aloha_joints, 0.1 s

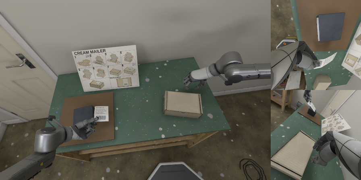R joints 79 55 -87 113 88 -36 -6, 597 -58 164, 1 1 -100, 19 98 1, 29, tips 15 28 134, 25 73 136, 6 73 135, -11 74 131. L joints 56 113 -112 112 -3 29 -119, 434 488 168, 62 -75 -23, 18 -15 97, 0, tips 18 -46 134, 18 -57 136, 7 -48 68, -11 -46 60. Torso joints 797. Base. Camera 184 251 823, 54 3 -84, -4 -100 -6
[0.981, 1.971, -1.963, 1.949, -0.061, 0.501, -2.073, 0.00, 0.018, -0.046, 0.134, 0.018, -0.057, 0.136, 0.007, -0.048, 0.068, -0.011, -0.046, 0.060, 1.385, 0.952, -1.518, 1.973, 1.541, -0.627, -0.107, 0.28, 0.015, 0.028, 0.134, 0.025, 0.073, 0.136, 0.006, 0.073, 0.135, -0.011, 0.074, 0.131, 0.797, 0.000, 0.000, 0.000]

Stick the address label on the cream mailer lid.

[0.981, 1.971, -1.963, 1.949, -0.060, 0.501, -2.073, 0.00, 0.018, -0.057, 0.131, 0.020, -0.045, 0.131, 0.007, -0.048, 0.068, -0.011, -0.046, 0.060, 1.385, 0.952, -1.518, 1.973, 1.541, -0.627, -0.107, 0.29, 0.015, 0.028, 0.134, 0.025, 0.074, 0.136, 0.006, 0.073, 0.136, -0.011, 0.074, 0.131, 0.798, 0.000, 0.000, 0.000]
